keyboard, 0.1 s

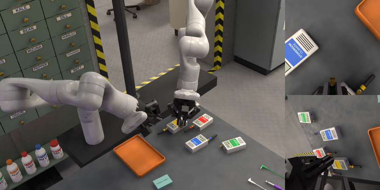R -38 755 866, 50 75 43, -79 60 -12, 24. L 66 884 991, -17 98 -13, -98 -16 13, 8. Camera 971, -6 60 80, 100 10 0

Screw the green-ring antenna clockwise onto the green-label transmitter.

L> d2 r2 i1 q7 j2 x8
